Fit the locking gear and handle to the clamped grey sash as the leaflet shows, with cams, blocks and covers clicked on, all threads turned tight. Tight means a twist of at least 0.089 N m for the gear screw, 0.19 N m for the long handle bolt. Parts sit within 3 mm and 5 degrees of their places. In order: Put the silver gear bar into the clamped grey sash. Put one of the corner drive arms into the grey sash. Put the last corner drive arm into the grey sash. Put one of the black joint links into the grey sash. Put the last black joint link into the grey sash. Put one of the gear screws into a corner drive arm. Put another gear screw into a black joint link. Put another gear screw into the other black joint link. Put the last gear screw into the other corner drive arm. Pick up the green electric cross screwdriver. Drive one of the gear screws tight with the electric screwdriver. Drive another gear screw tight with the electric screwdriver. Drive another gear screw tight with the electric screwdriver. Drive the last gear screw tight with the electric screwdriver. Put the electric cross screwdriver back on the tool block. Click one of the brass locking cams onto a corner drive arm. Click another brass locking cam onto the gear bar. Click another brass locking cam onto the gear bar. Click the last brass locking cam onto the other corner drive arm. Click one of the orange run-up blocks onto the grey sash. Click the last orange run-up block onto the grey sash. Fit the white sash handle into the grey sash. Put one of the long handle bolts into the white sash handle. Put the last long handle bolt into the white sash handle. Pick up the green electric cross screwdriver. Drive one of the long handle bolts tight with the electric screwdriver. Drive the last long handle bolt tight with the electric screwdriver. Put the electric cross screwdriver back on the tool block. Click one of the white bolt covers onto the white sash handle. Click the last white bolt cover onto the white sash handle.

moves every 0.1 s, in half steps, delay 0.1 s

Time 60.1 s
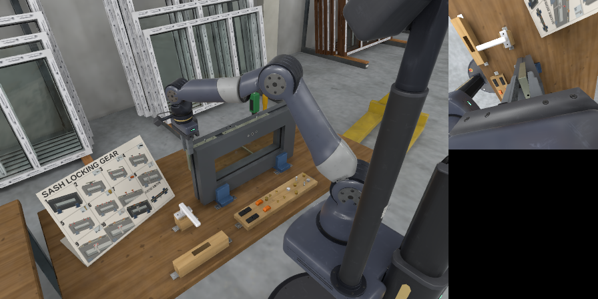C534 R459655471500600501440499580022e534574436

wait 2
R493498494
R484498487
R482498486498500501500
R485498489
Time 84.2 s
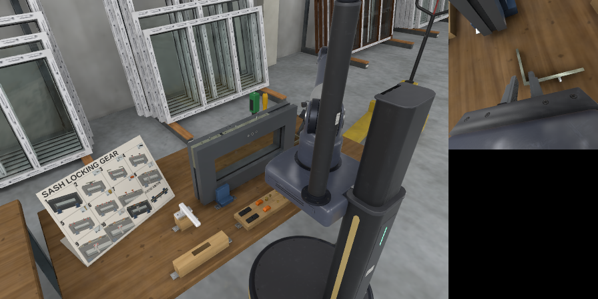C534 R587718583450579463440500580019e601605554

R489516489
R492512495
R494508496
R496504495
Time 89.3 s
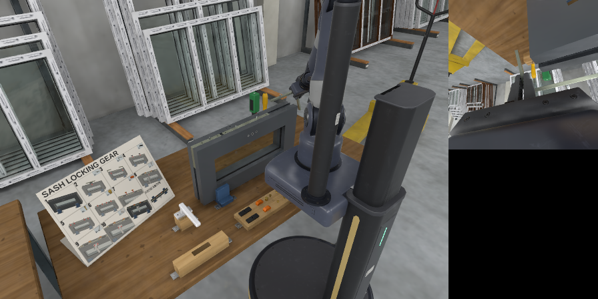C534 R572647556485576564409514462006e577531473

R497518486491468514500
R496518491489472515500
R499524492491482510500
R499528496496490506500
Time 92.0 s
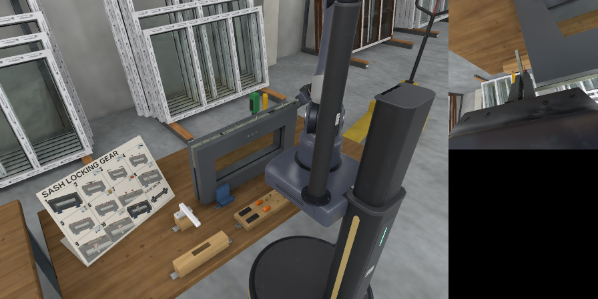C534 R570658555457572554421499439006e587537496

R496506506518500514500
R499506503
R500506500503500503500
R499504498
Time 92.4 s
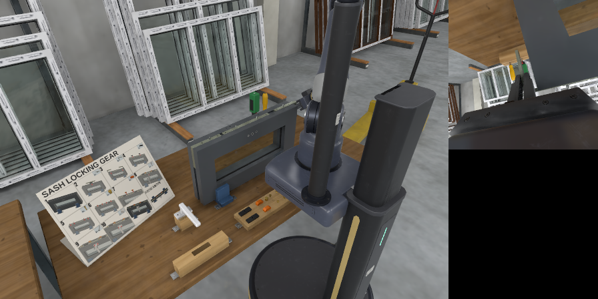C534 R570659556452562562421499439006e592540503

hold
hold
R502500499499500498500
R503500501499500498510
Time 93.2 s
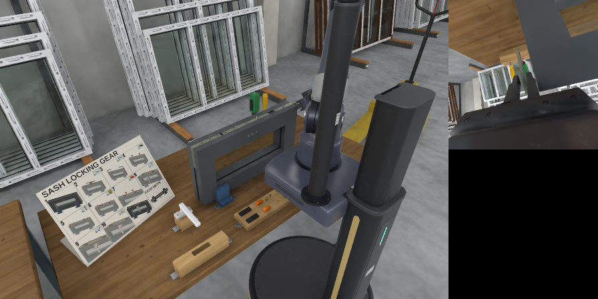C534 R570659556452562562421499439016e592540503

hold
hold
hold
R508488488
R517476478500498500500
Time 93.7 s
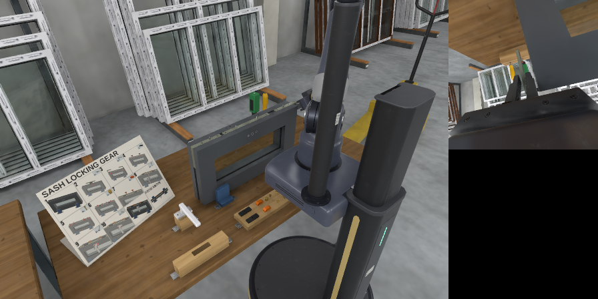C534 R571659556452562562421499439013e592539501

R522474485501490502500
R522480500501480502487
R518484514500472500500
R514488520500468500500
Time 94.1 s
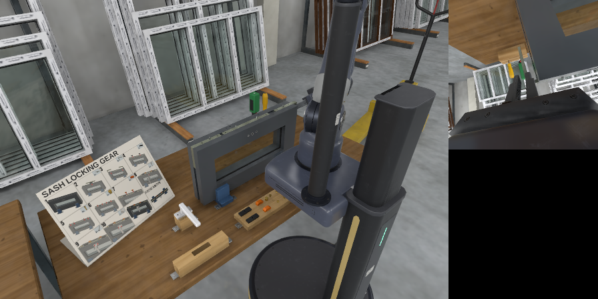C534 R575654554445562557428499431005e594538497

R497494525500468500500
R480498525500472500500
R470498512502482499500
R470498494502492499500
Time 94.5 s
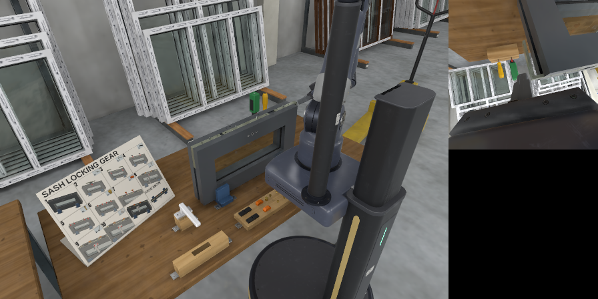C534 R574653559434562543445499417000e594540502

R472498483500498500500
R473500480
R482500486
R491500488
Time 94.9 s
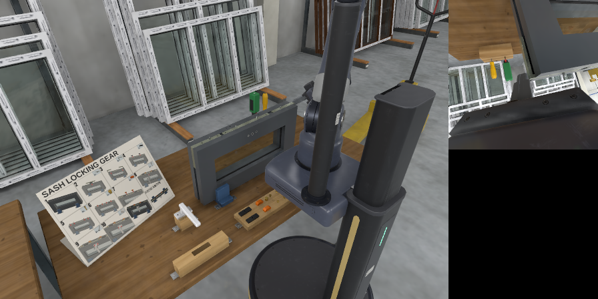C534 R568653556434562542446500416000e592539500

R491500488
R495500491
R495500493
hold
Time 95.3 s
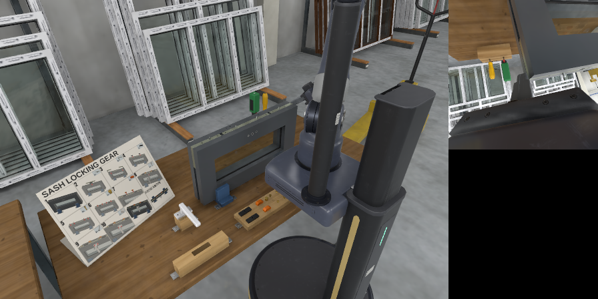C534 R567653555434562542446500416000e591538499

hold
R517500494500500500500
R539500489500504500500
R555498475498512501500
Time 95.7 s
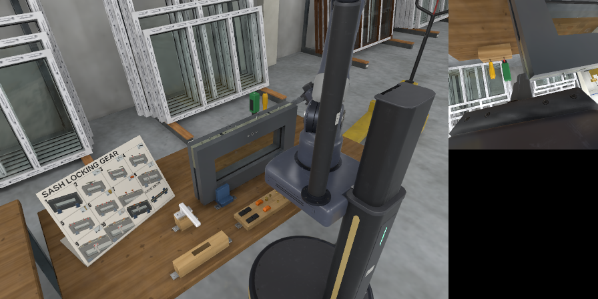C534 R569653554434562543445500416000e593538499

R556498461496520501500
R544494464494528502500
R528488472493532503500
R504472481494532502500
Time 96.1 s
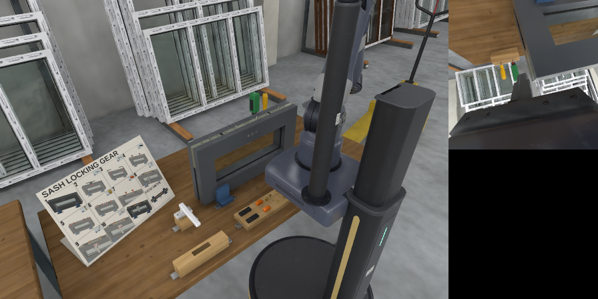C534 R580652547441562552431496427000e594536490

R482456488498530501500
R453444495504518499500
R429438499508504499500
R413438503511494502500
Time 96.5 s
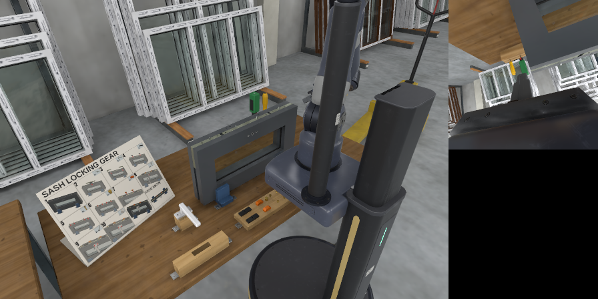C534 R574641545451562561420496440000e577531470

R410442505512490504540
R405448504508488510540
R400450502505486513540
R398454503503482514540
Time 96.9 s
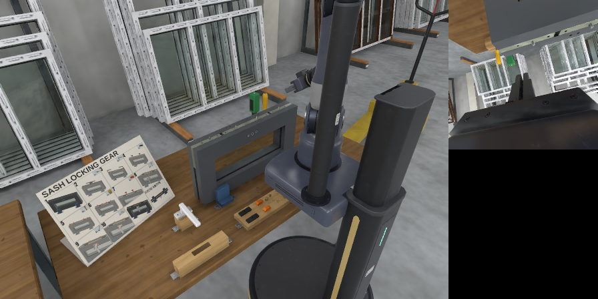C534 R553629545444556562425497434013e573532454

R397458501501480515540
R398462496497482514537
R397464495493484516500
R395466493491484516500
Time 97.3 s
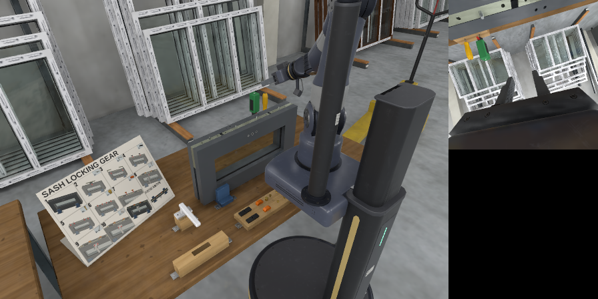C534 R530620545431550553434489425049e578533453

R392470492488484518500
R393474490485486517500
R395476489484488515500
R394478485484490515500
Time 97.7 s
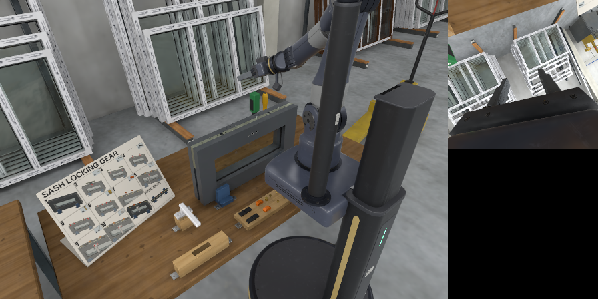C534 R506614542421545541444474421063e579532461

R393482483482492514500
R392488482479492512500
R393490479477494513500
R395494478475498512500
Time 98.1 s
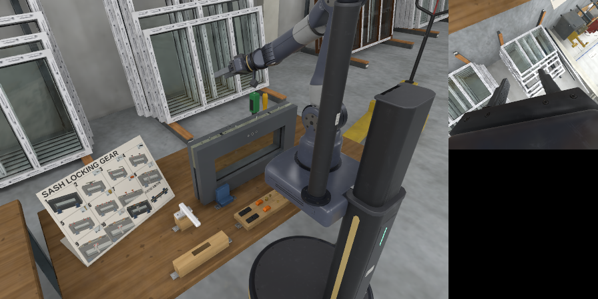C534 R483610538415543530452458423063e574531470

R396496474472500511500
R395500472469502510500
R399504470469504510500
R404508468467508508500
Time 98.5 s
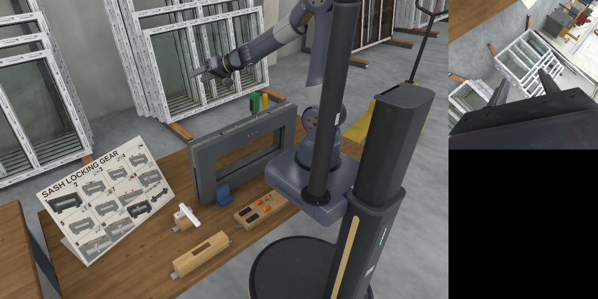C534 R459609531412541522455438435063e563533478

R408512467467510508500
R416514466466510507500
R424514465465512505500
R428516463465512505500
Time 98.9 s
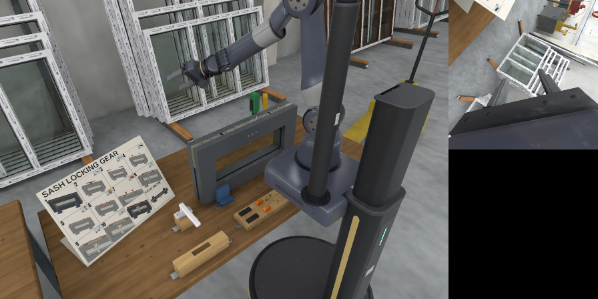C534 R440612524411542518455422457063e550536481

R431522460465512505500
R439524459467514504500
R446524459467514502500
R453524460468514500500
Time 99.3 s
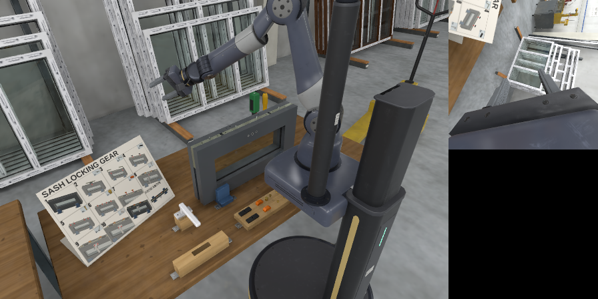C534 R424617514411544516454413484063e539540481

R460524462468516500500
R466526462468518500500
R468526461468518500500
R474528461468516500500
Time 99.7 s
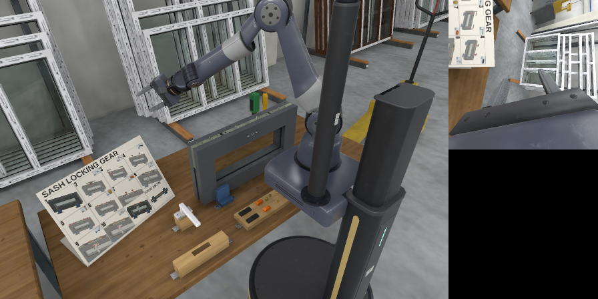C534 R415623506414548515453413512063e531544479

R480530460469518497500
R482530460469518497500
R487532460469518497500
R493530464471520496500
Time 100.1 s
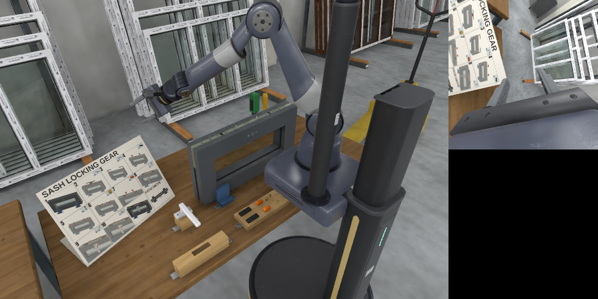C534 R410630497417554515455420539063e525547476

R498528467473518496500
R500516478484512498500
hold
R504500499500500500500
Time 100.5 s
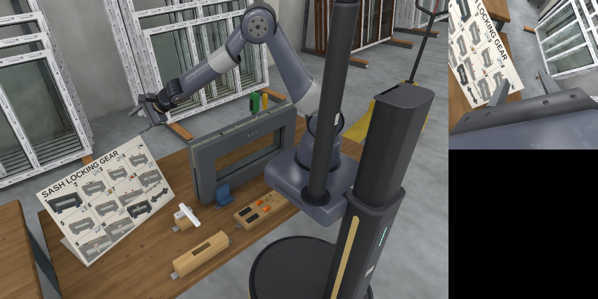C534 R408635491420558515458429556063e523549474

hold
hold
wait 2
R503496501
R505496502
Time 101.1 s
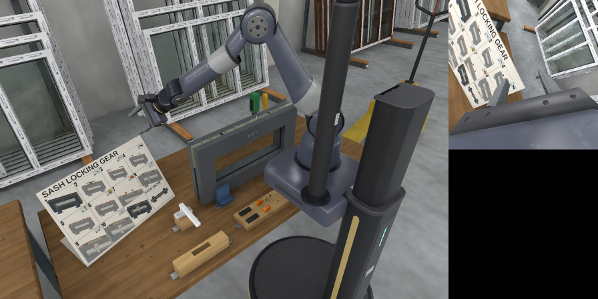C534 R409635491420558515458429556063e523549474

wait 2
R502498499
hold
R502506493493504498500
R502520478481514496500
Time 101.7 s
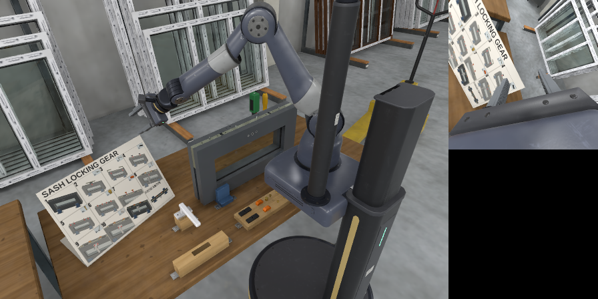C534 R409635491420559515458429557063e523549474

R504528466473520496500
R508530465472522494500
R512532465473524491500
R514534465473524491500
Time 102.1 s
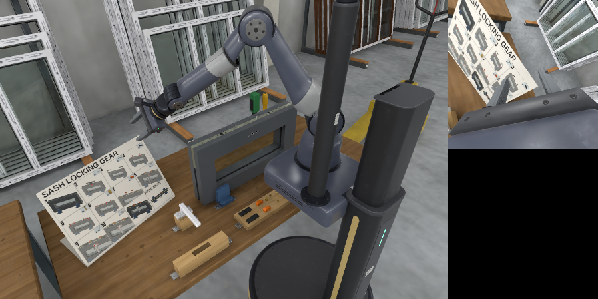C534 R410642484425565514466444575063e520551471

R518534463473524491500
R521532464473524491500
R523532465475524490500
R528534466476524488500
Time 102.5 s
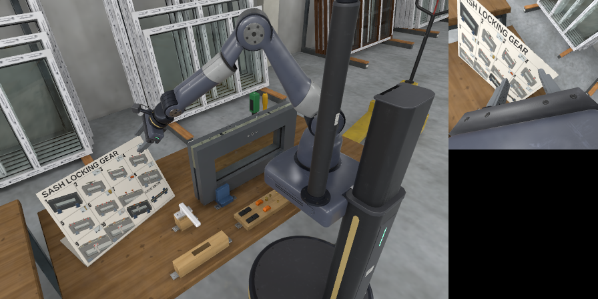C534 R413649476433573513478463590063e518552468

R530534467476524488500
R532534466476526488500
R535534467478526487500
R535530467480526488500
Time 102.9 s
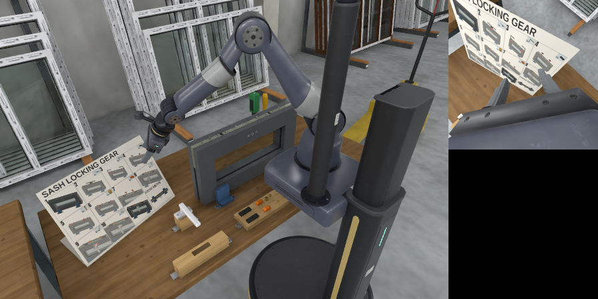C534 R419658468442581512494482598063e517553465

R536528471480528488500
R536528471480528486500
R539530472480528486500
R540530472482528486500
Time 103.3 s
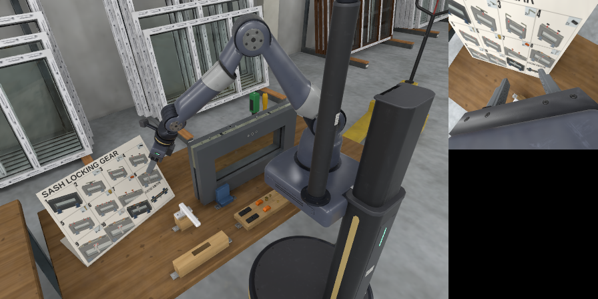C534 R427664462453588510514497599063e516554462

R543530473483528485500
R545528472485528484500
R545528472485530484500
R545528472485530484500
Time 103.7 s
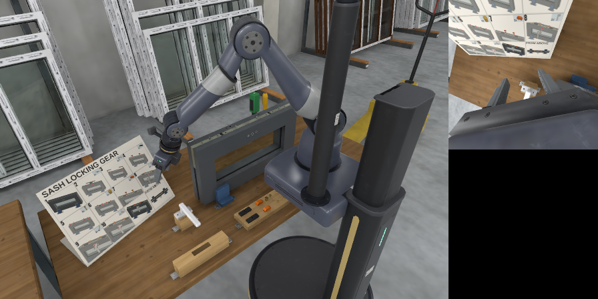C534 R436671455466594508536506593063e515555459

R548528473487530483500
R550528474488530481500
R550528474488530481500
R550528474491530482500
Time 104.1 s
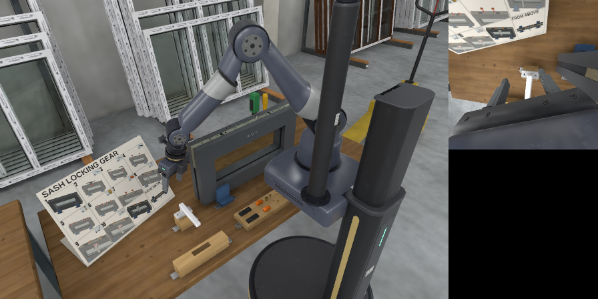C534 R446678449480598505558508581063e514557457

R550526474493530481500
R549526472493530481500
R543522477494526483500
R534518483495520487500
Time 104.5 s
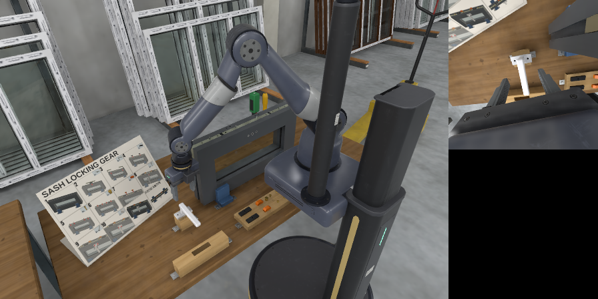C534 R457684443494600502576503565063e512559454

R524510489496512491500
hold
hold
hold
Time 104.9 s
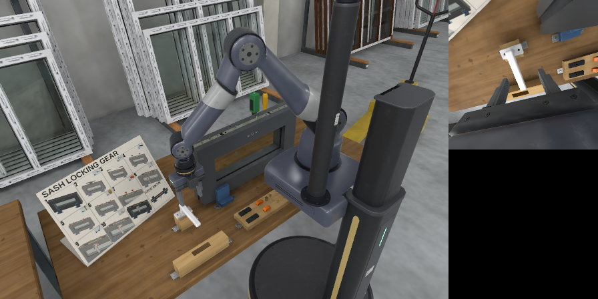C534 R461686441500600500580500559063e511560453

B498497500
B494489501
B488477501
B482465502
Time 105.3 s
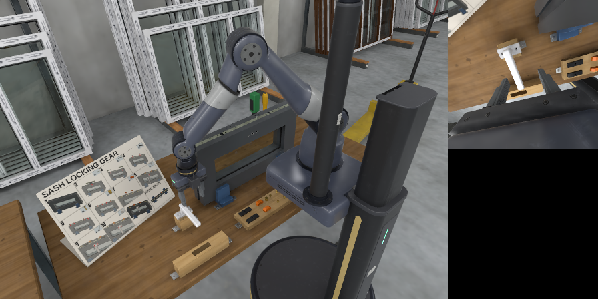C534 R466686442500600500580500560063e517559454

B477457502
B474451503
B473448503
B472446503
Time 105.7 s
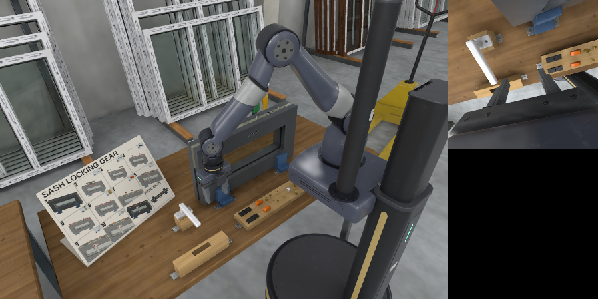C534 R490686444500600500580500560063e540560457

B473449502
B476454502
B480462502
B486472502
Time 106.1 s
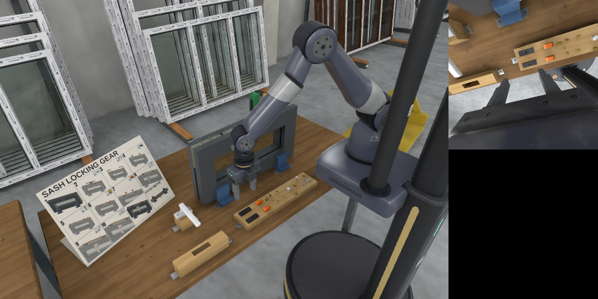C534 R513686447500600500579500561063e563560460

B492484501
hold
hold
R496532500 B500500500
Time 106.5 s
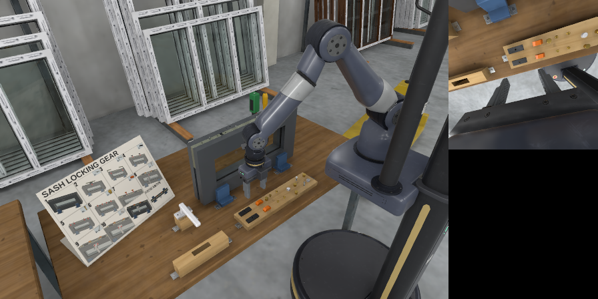C534 R517686448500600500579500561063e568560461

R495564498
R494584496
R494592496
R497580497
